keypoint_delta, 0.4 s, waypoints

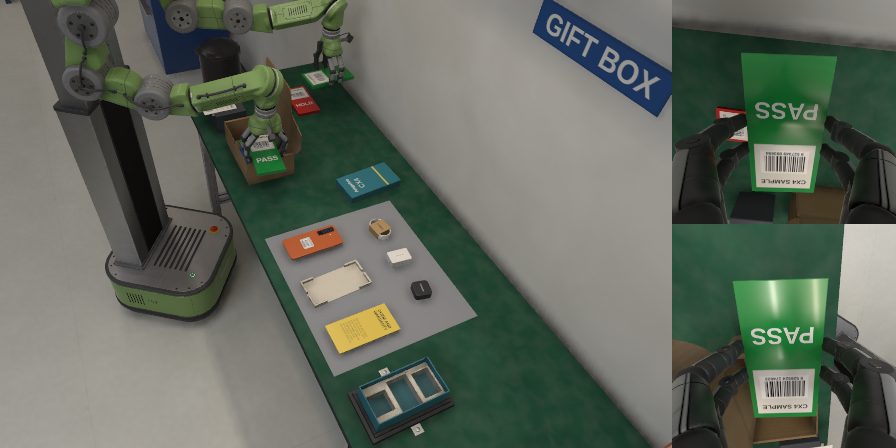R -165 1004 1228, -7 100 5, -93 -5 -36, 81, tips 18 -50 147, 18 48 147, -18 48 147, -18 -49 146. L 25 982 1654, -3 100 2, 50 3 -87, 81, tips 18 51 147, 18 -47 147, -18 -47 147, -18 50 147. Base. Camera 1133, 4 73 68, 100 -5 0

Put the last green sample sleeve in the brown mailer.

R452510629499496490532505486t500506500i500485500m500485500r500519499 L500500500492500513507501488t500494500i500515499m500515499r500481499 B500500500
